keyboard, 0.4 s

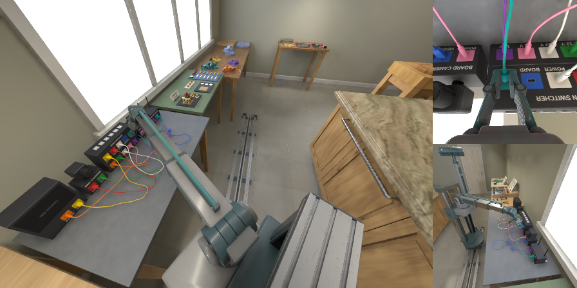R -578 678 750, -48 87 13, -25 0 -97, 13. Base. Camera 805, 0 73 69, 100 0 0

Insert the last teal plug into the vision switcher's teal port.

> a14 w3 x13
